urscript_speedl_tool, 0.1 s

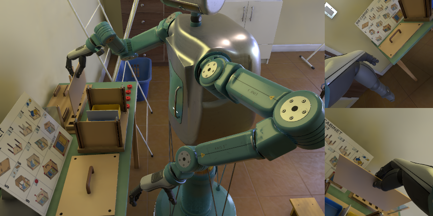R -367 545 1035, -19 98 -7, -98 -19 1, 0, tips 15 41 125, 24 54 126, 6 55 125. L -28 703 522, 0 100 -1, 100 0 -5, 96, tips 15 12 123, 21 -106 124, 4 -106 125. Base. Camera 1597, 0 57 82, 100 1 0

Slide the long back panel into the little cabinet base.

speedl(in_tool([0.007, 0.003, 0.011, 0.00, 0.00, 0.00]), a=5) # right
rq_move(255) # right
set_thumb([0.000, 0.000, 0.000]) # right
set_index([0.000, 0.000, 0.000]) # right
set_middle([0.000, 0.000, 0.000]) # right
speedl(in_tool([0.000, 0.000, 0.000, 0.00, 0.00, 0.00]), a=5) # left
rq_move(0) # left
set_thumb([0.000, 0.000, 0.000]) # left
set_index([0.000, 0.000, 0.000]) # left
set_middle([0.000, 0.000, 0.000]) # left
set_base([0.000, 0.000, 0.00])
